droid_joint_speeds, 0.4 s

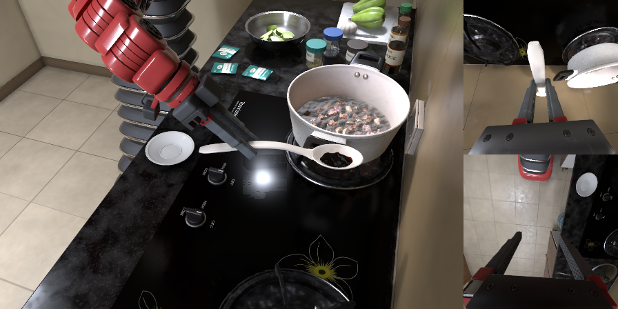R joints 7 37 -23 4 17 -40 46, 601 116 380, 0 0 -100, 0 100 0, 80. L joints 60 19 -25 11 -70 -31 69, 563 616 219, -12 69 -71, -98 -18 -1, 18. Torso joints 875. Camera 1010 769 665, -66 -27 -70, -34 94 -4

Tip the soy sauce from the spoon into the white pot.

[-0.01, 0.00, 0.01, 0.00, 0.00, 0.00, 0.00, 0.00, 0.01, -0.26, -0.13, 0.33, -0.53, 0.11, -0.96, 1.00, 0.000]
